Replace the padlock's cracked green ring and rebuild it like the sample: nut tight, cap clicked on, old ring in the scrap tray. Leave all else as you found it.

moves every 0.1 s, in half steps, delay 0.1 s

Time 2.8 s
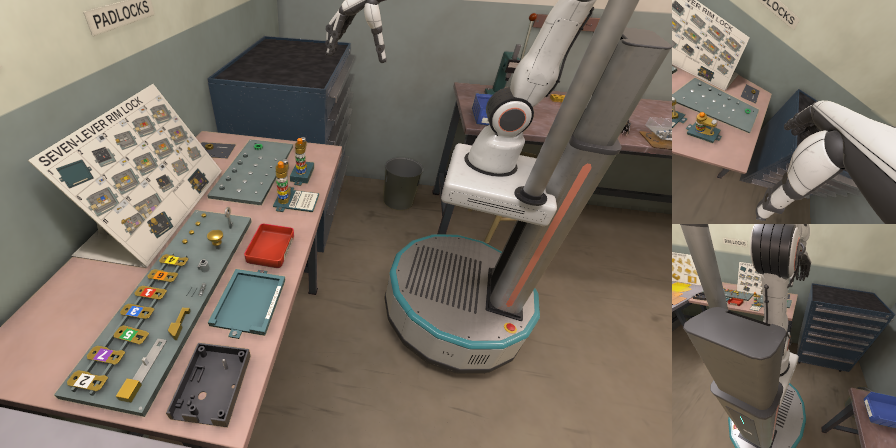C541 R516577530500600500407500537136t521485675i530648677m506649678r482650673l460647646e649521501

hold
B500503500
B501511500
R500500500 B503523500
B505535500
B506544500
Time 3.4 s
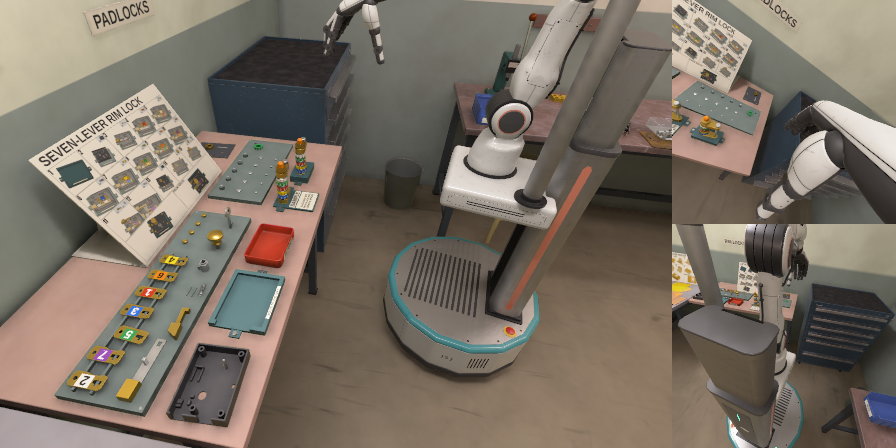C541 R511577522500600499407500537136t521485675i530648677m506649678r482650673l460647646e645521493

R499500496 B506551500
B506557500
B507563500
B508564500
B508565500
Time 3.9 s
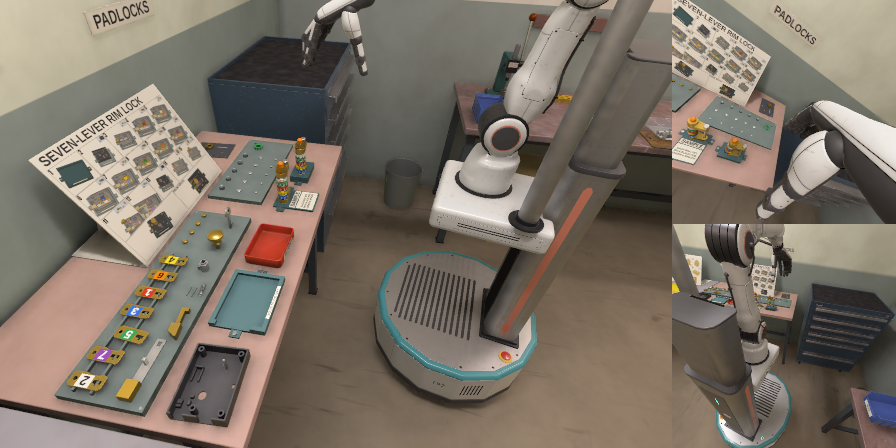C541 R496577493500600500407500537136t521485675i530648677m506649678r482650673l460647646e630521465

B508562500
B507559500
B506552500
R502498502 B505544499
B504536499
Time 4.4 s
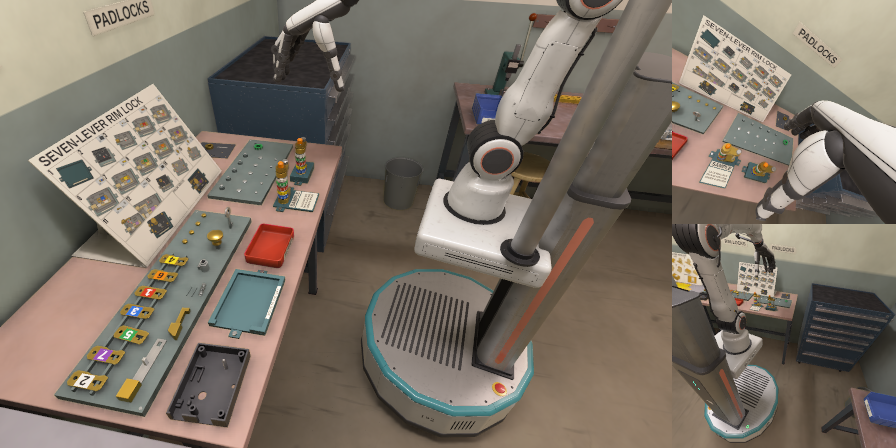C541 R481577466501600500407500537136t521484675i530648677m506649678r482650673l460647646e615521438

B503525500
B502514501
hold
hold
hold
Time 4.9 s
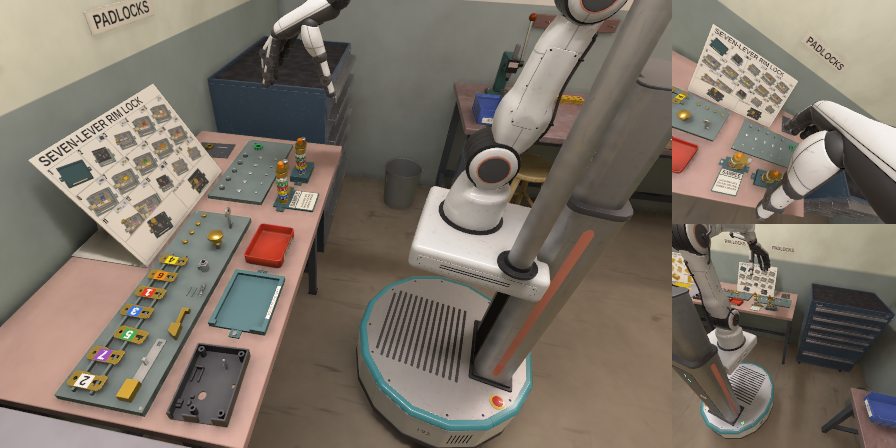C541 R478577460501600500407500537136t521484675i530648677m506649678r482650673l460647646e611521431

hold
hold
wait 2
R502496502
R502482502e500484500
R500464500e500466500
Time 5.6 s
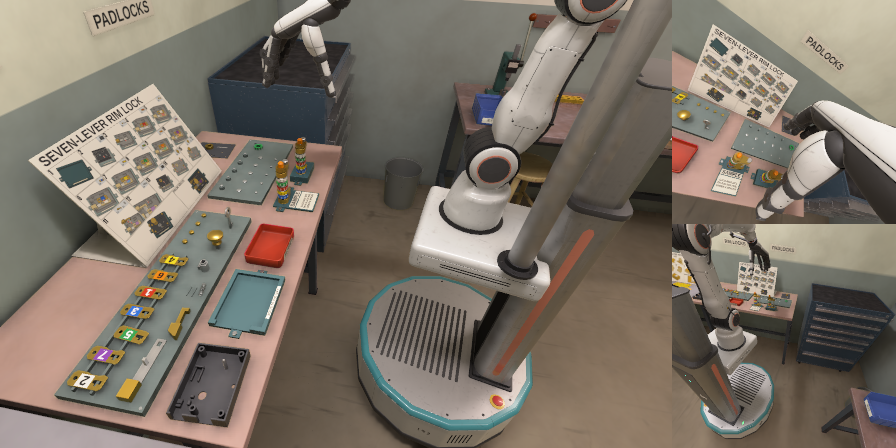C541 R478577460501600500407501537136t521484675i530648677m506649678r482650673l460647646e611520431

R500454500e500458500
R502458500e500458500
R502464502e500460500
R500480502e500474500
hold
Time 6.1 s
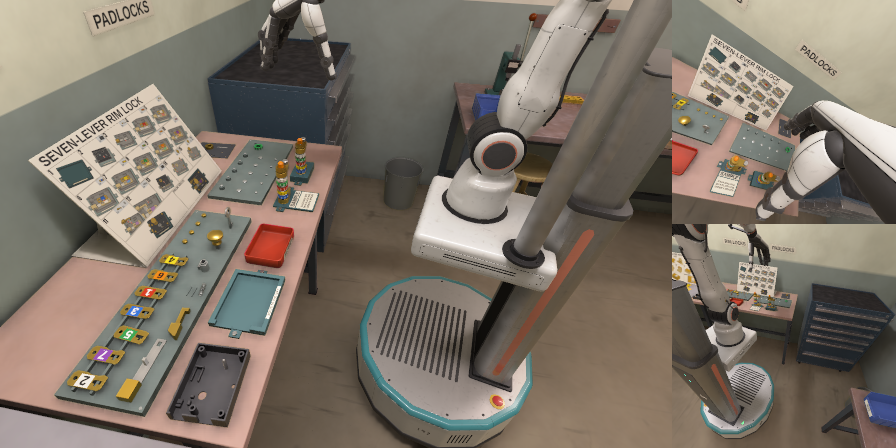C541 R478566460500600500407500537136t521484675i530648677m506649678r482650673l460647646e611509431

hold
hold
hold
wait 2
Ri501500500m501500500r500482502l500495503
Ri503500500m502500500r500445491l503462510
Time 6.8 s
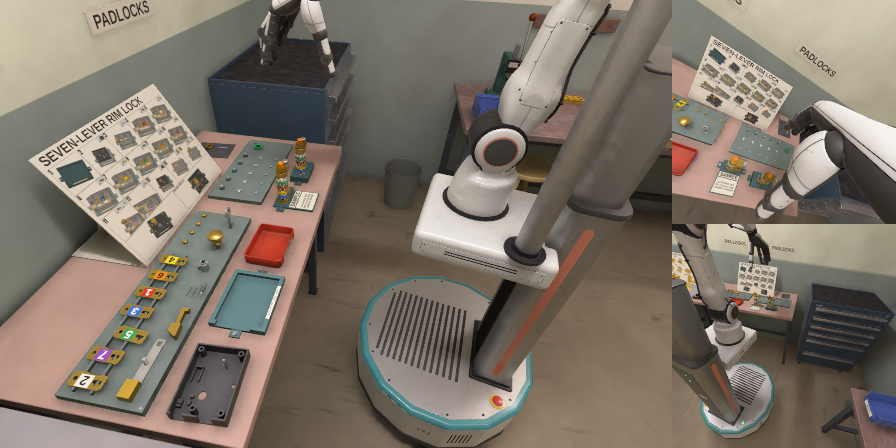C541 R478566460500600500407500537136t521485675i530648677m506649678r482644674l460646647e611510431

Ri503500500m503500500r502415453l509422491
Rr504433430l510419448
Rr502474441l505455435
Rr501496470l500493458
Rl499504486
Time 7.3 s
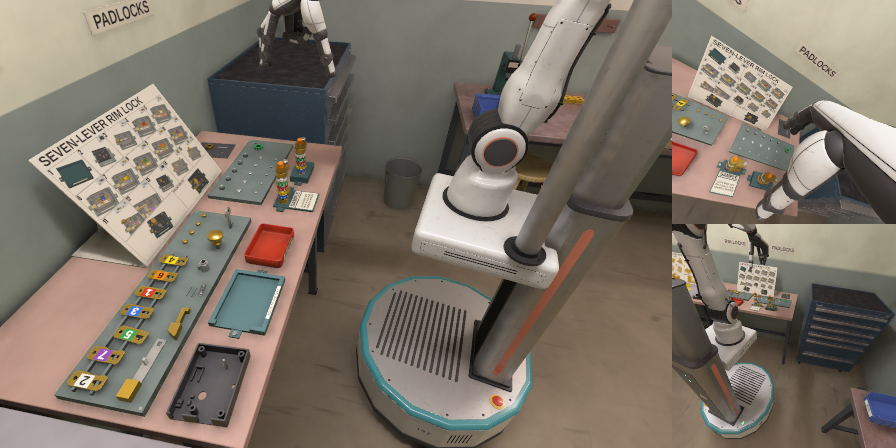C541 R478566460500600500407500537136t521484675i533648677m509649678r485558599l469554591e611510431

Rt500501500i501497501m500499500r500499495l501501493
R503504504500508500500t500506501i501490501m500493500
R501512506500518500500t500511501i500486501m500488500
R499516508500526500500t500515501i500489500m500488500
R500520510500530500500t500513500i500490499m500488500
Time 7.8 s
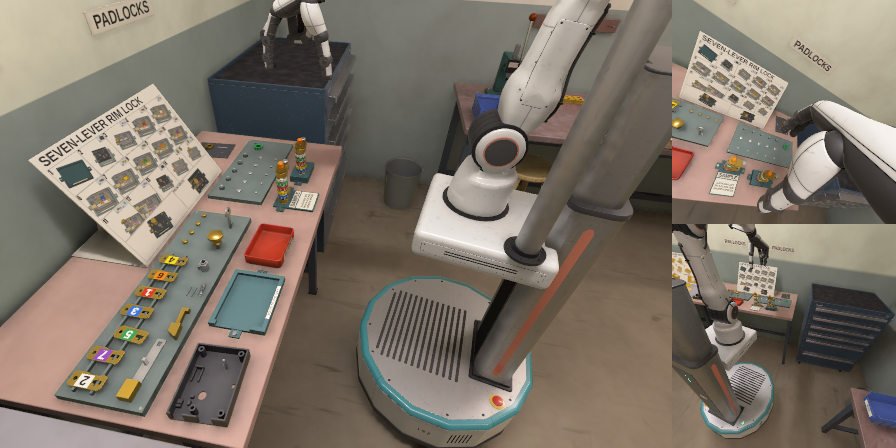C541 R478568461500600500412500548118t522496677i534634678m509637678r485556594l470555585e611510432

R500520510500532502500t500512500i500489500m500488500
R502520510500532502500t500513500i500489500m500488500
R502520510502532500500t500513500i500487500m500488500
R500522510502532498500t500511500i500489500m500488500
R500522510502532500500t500510500i500488500m500488500
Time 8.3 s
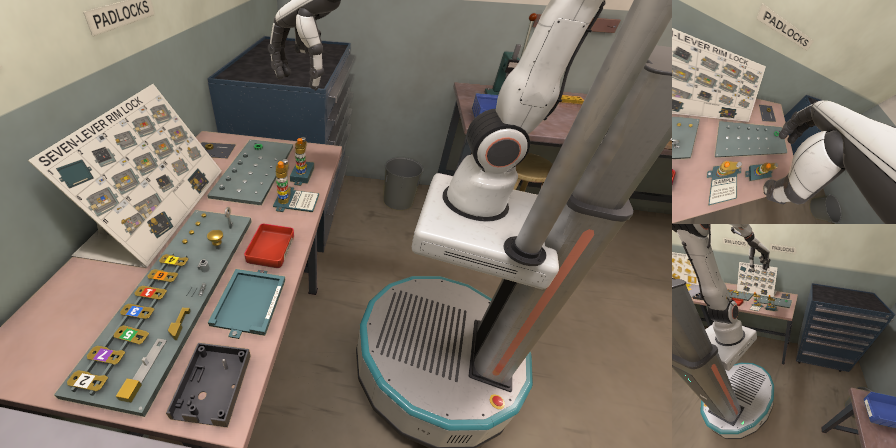C541 R478574464500600500431500573078t522517677i534614678m509618678r485556594l470555585e608509434

R500522510500532500500t500509500i500488500m500488500
R500522510500532500500t500509500i500488500m500488500
R500522510502532500500t500509500i500488500m500488500
R500522510502532500500t500509500i500488500m500488500
R500520512500532498500t500510500i500494500m500489500
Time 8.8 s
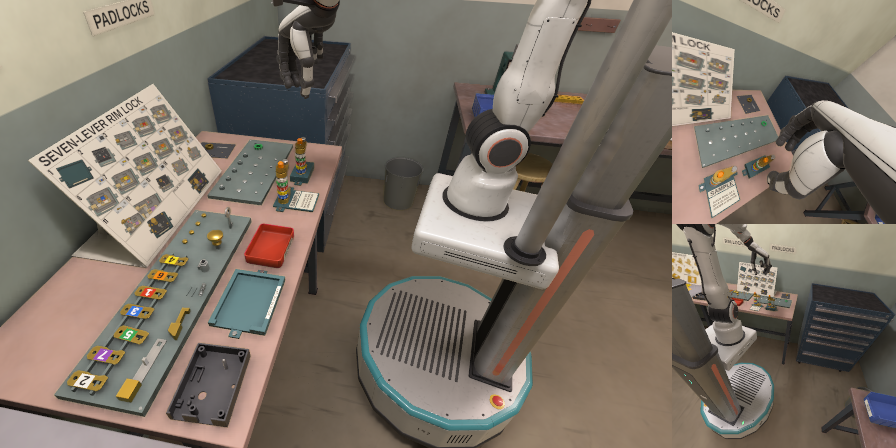C541 R477581467499600501457499590044t522531677i534595678m509598678r485556594l470555585e600508435

R500520510500532498500t500510500i500496500m500495500
R500522510500532500500t500501499i500497499
R502522510500532500500t501513496i499491498m500492497r500501498l500500498
R500522512500532498500t500503500i500499500m500499500r500501500l501500500
R500522510502532498500t499500502i500503501
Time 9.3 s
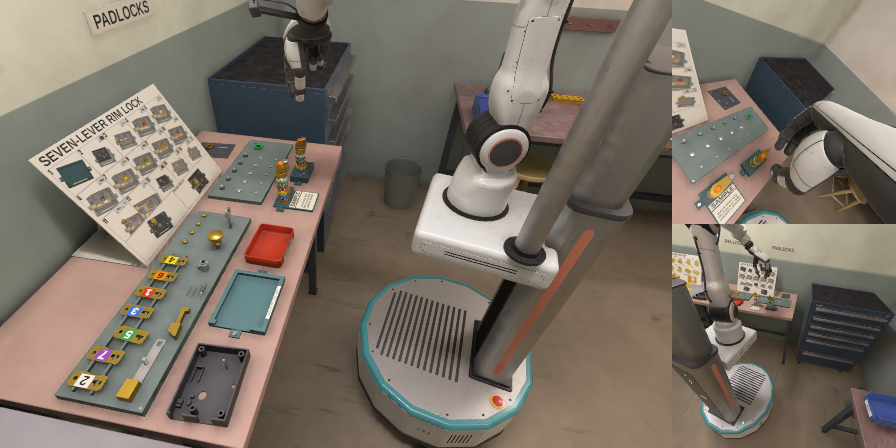C541 R477586469499600501487499599021t522545675i533586677m509588677r486557592l470555584e589508435

R500522510502532500500t499497501i500502500m500501500
R502520510500532500500t499500500i500502500m500501500
R502520512500532498500t500501500
R500522512500532498500
R500522510500530500500
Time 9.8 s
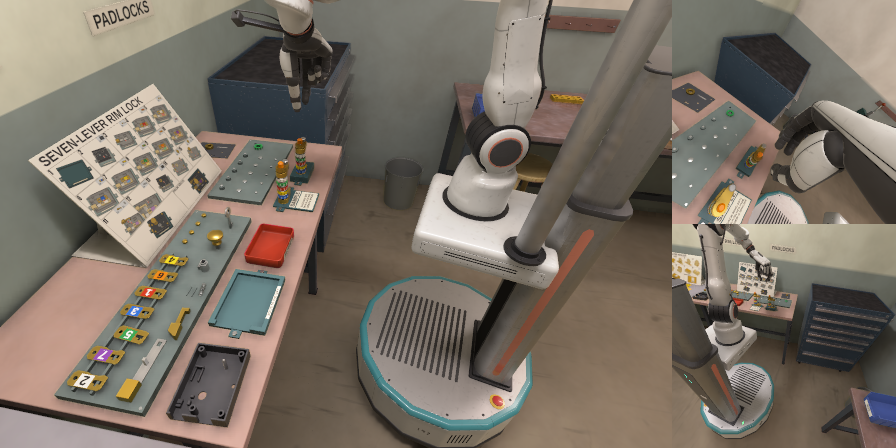C541 R477593472500600501518499598027t521542677i533591678m509591678r486557593l470555585e577510435

R502522510500530500500
R502520512500532500500
R500522512502532498500
R500520510502532498500
R500520510500532500500
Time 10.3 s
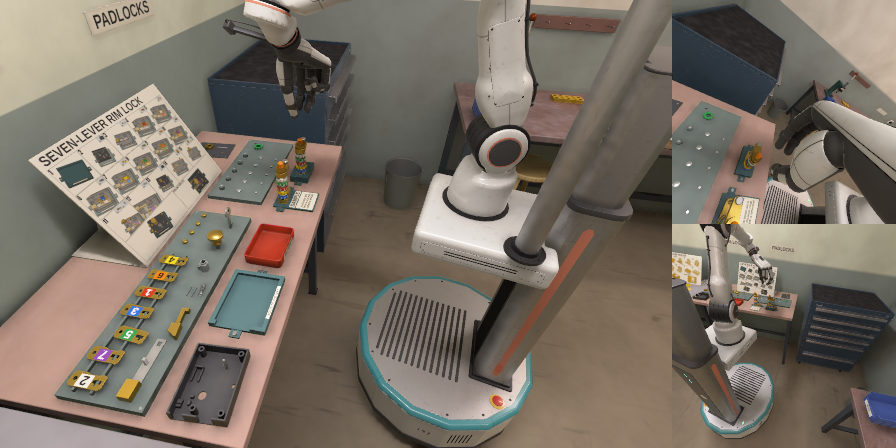C541 R476599475501600502547497588027t521542677i533591678m509591678r486557593l470555585e566513436

R502520512500532500500
R502522512500532500500
R500522510500532500500
R500520510500532498500
R502520512500532498500
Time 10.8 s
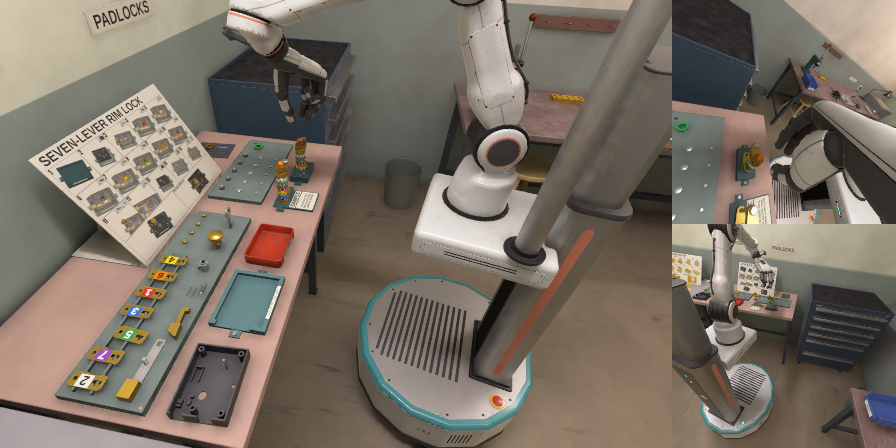C541 R476605478502600502572497569027t521542677i533591678m509591678r486557593l470555585e555518439

R502522512500532500500
R502520512500532500500
R502520510498532500500
R502520510498532500500
R502520512500532500500
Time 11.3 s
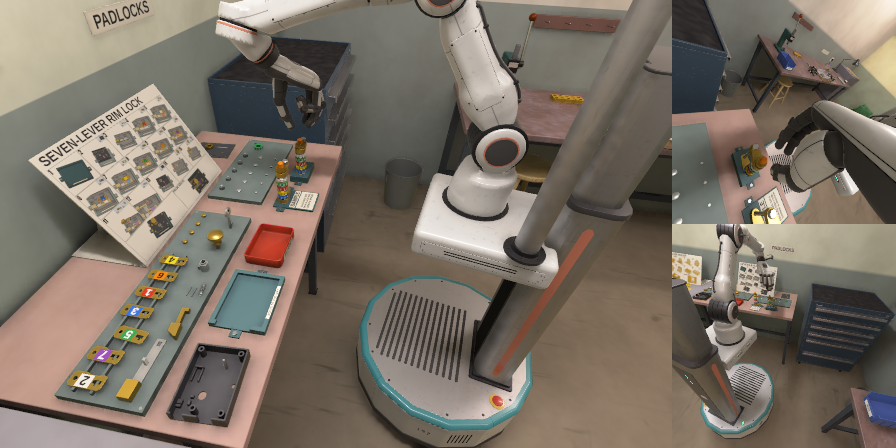C541 R476611481503600501591497541027t521542677i533591678m509591678r486557593l470555585e546524443

R502520512500530500500
R502518510500526500500
R501516508500518500500
R503510506500510500500
hold
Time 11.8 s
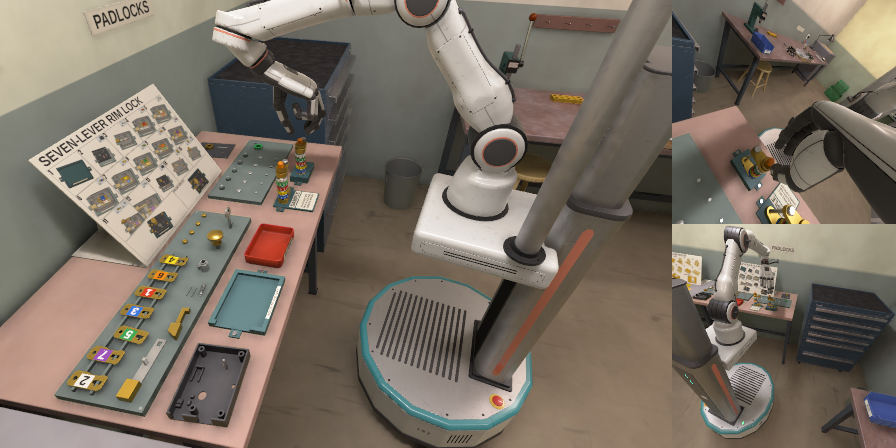C541 R476616483504600501597496524027t521542677i533591678m509591678r486557593l470555585e540528447

hold
hold
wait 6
R504496501
hold
hold
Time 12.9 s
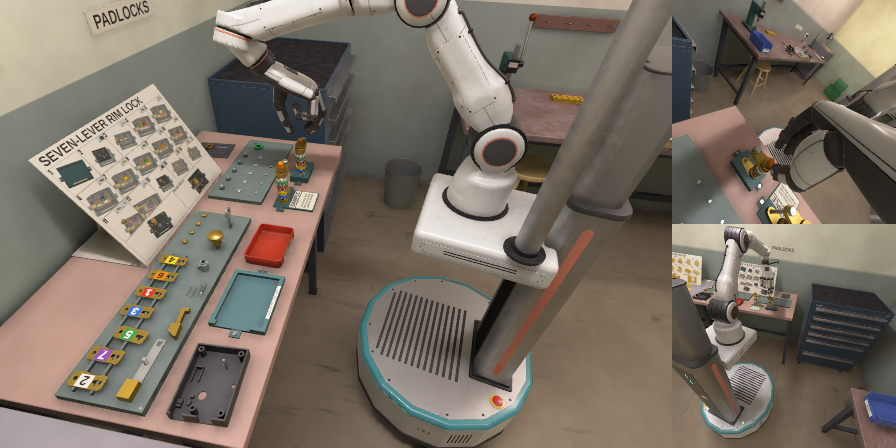C541 R476615483504600501597496524027t521542677i533591678m509591678r486557593l470555585e541528447

hold
R500516502t500499500i500501500m500501500
R500532502
R502540502
R502538502
R502532502
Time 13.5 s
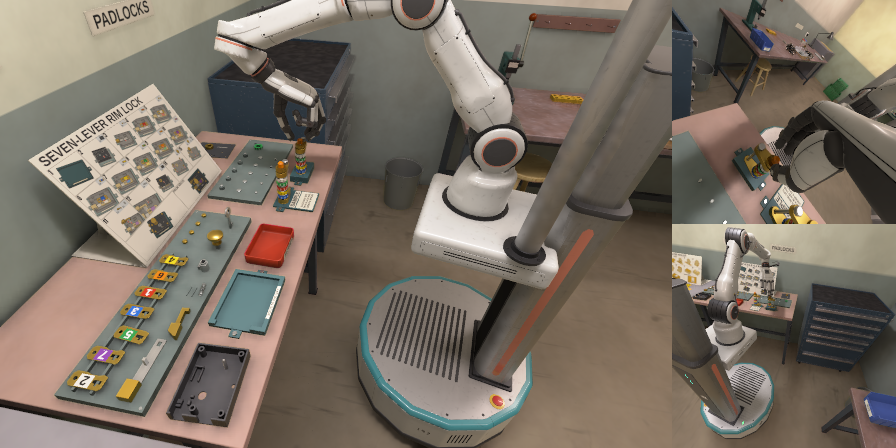C541 R476622483504600501597496524029t521542677i533592678m509592678r486557593l470555585e539529448

R502522502
R502510500500506502500
R502502500500514502500
R502498502498536500500
R502498502498558500500
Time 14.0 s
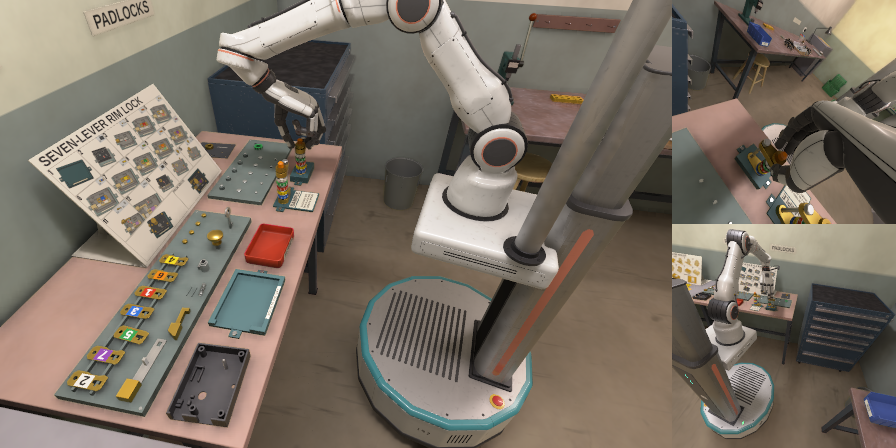C541 R476627483503600501599496515029t521542677i533592678m509592678r486557594l470555585e536532450

R503500504500574500500
R503500504498584500500
R505498503498590502500
R505496503498590502500
R505496503498588502500
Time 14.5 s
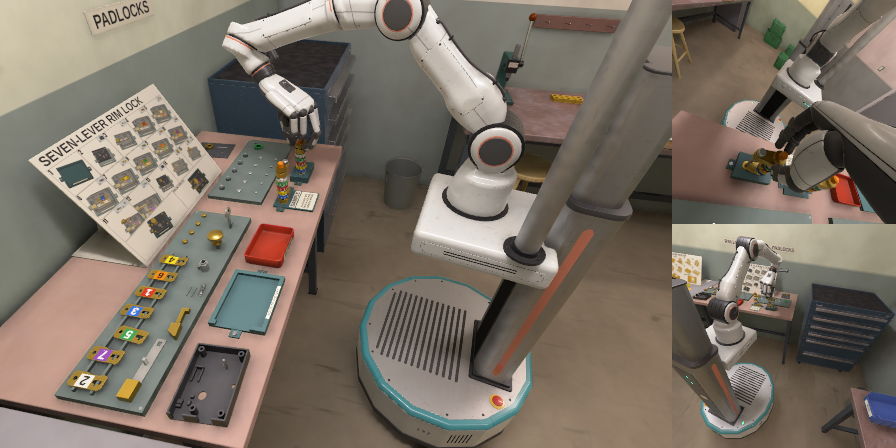C541 R476627484504600499582497443029t521541677i533592678m509592678r486557594l470555585e536536461

R505498503498582502500
R504496501498552502500
hold
hold
hold
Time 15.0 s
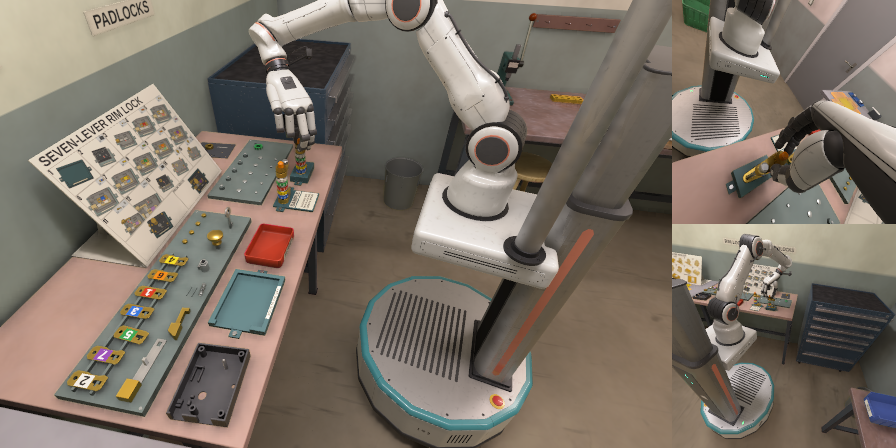C541 R476627484503600497546496411029t521541677i533592678m509592678r486557594l470555585e541533465

Rt500505500i500496500m500496500
hold
Rt500505500i500496500m500496500
Rt500501500i500499500m501500500
Rt501506498i500499499m500498499r500500499l500500499
Rt501512497i499496499m500495498r500500496l500500496
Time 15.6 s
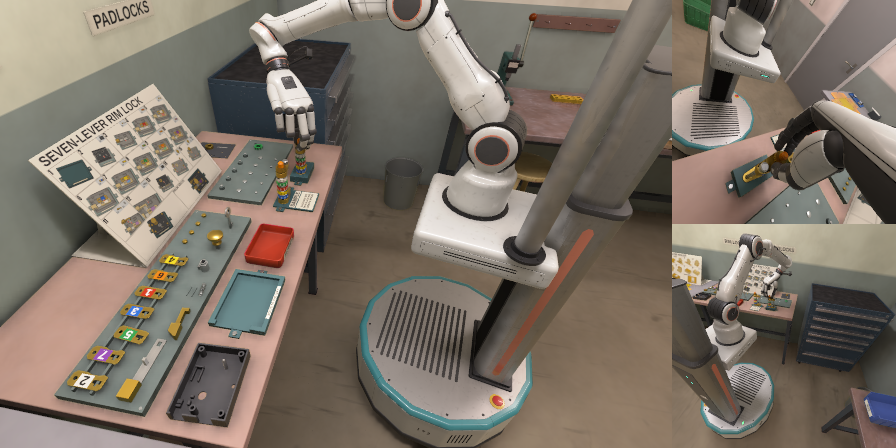C541 R476627484502600497547497412022t521545677i533587678m509589678r486557593l470555585e541533465

Rt502516495i499494498m499492497l501500496
Rr500500496l501501496
R502498498500498500500t502517495i499494498m500492497r500500496l501501496
R502498498500492500500r500501496
R502498500500474500500r500501496l500501497
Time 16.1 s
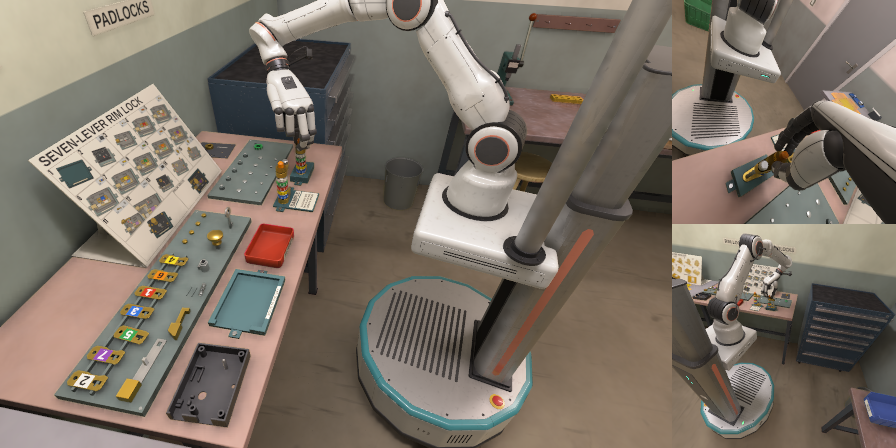C541 R476627484502600497548497412019t521547676i533586677m509588678r486557587l470557578e541533464

R502500500500446500500r500501496l500501497
R500500498500422500500t500514496m499493497r500501496l500501497
R499500496502408500500t500515495i499493498m499492497r500501497l500501497
R499500496502400498500r500501497
R501498496502396498500r499502498l500501498
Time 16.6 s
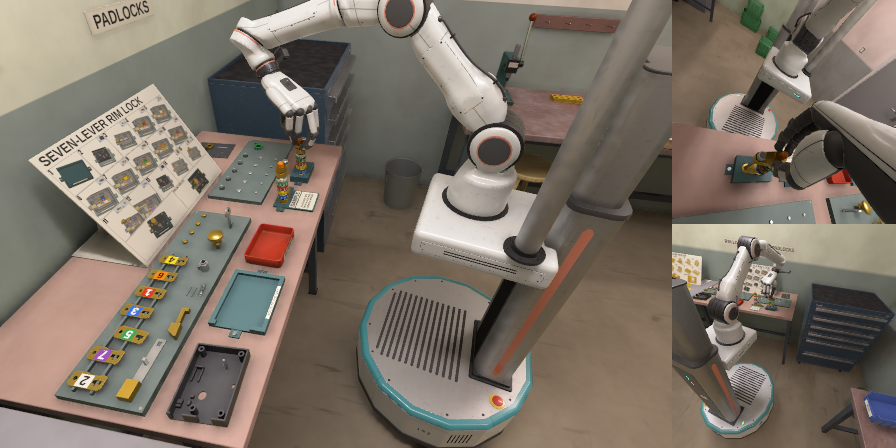C541 R476627484502600498591498459018t523547676i533587677m508587677r486558581l469558574e535535456

R502498498502396498500t499516495
R504500497504398497500
R504498497504398499500
R504498497502396500500
R504498499502396500500
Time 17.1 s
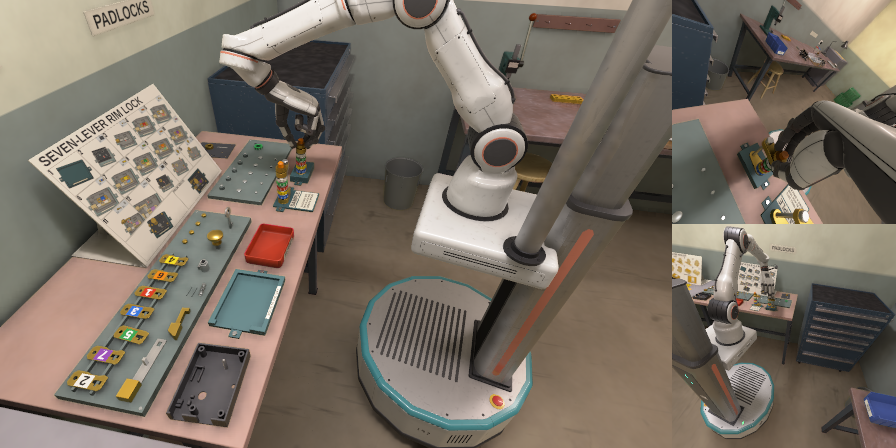C541 R476627483502600501585497552018t523548676i533587677m508587677r486560580l469559572e545524443

R504498499502396500500
R506498499502398502500
R506498501502398502500
R506498501502400502500
R506498501500402502500t498515495r500502499
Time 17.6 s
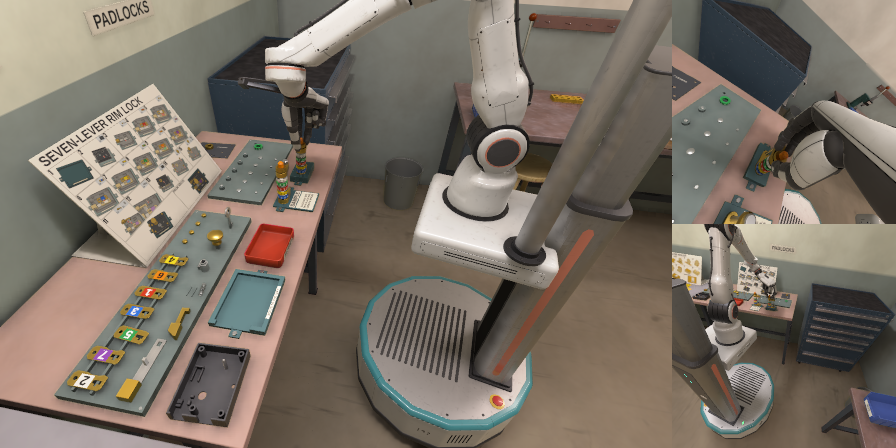C541 R476627483501600503504497600018t523548676i533586677m508587677r486560580l469559572e571511438

R506498501500410502500
R506498501500422502500
R504500501500432502500
R505500503500442502500
R505498503501466504500
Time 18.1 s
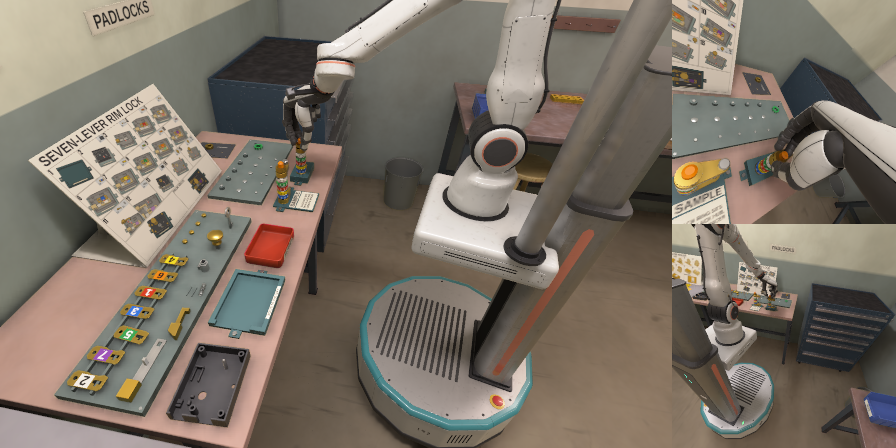C541 R476627483499600503434497575018t522547676i533586677m508587677r486561579l469559572e588508437

hold
R502498502498498502500
Rt497512496i499495498m500494497
R500500502500500500500t497514495i499494498
R500500502t497513497i500495499
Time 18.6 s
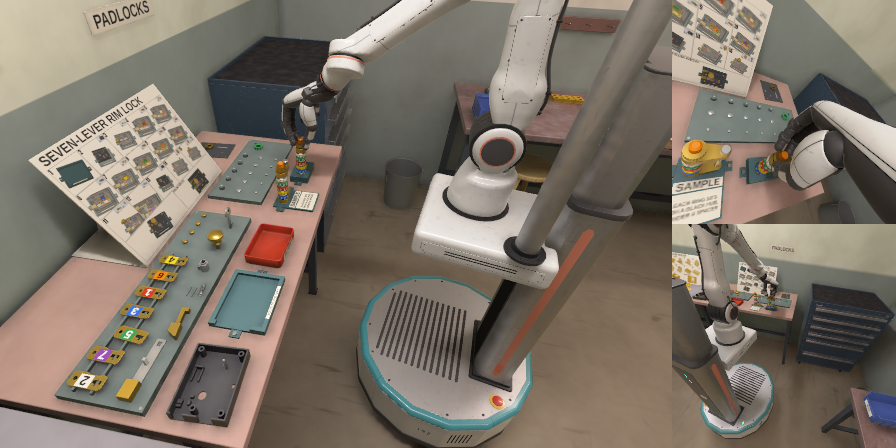C541 R476627483497600502427497568018t521547676i533586677m508587677r486561579l469559572e589508437

R502498502t498510497i500497499m500495498
Rt498512497i499496499
R502498502500502500500t499509497i499497499m500496498
R502494502500510500500t500503500i500499500m500499500
R502492502500524500500t500499500i501500500m500501500
